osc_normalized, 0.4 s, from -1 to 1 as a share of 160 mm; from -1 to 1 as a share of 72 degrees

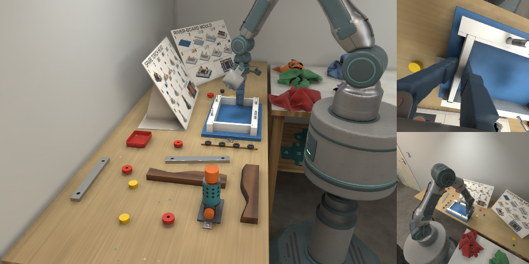R 437 -205 34, -1 1 -100, 5 100 1, 11. Base. Camera 445 1122 598, 11 -87 -48, -99 -13 0

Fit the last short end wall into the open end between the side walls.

[-0.002, 0.001, -0.002, 0.000, 0.000, 0.000, 0.54, 0.000, 0.000, 0.000]
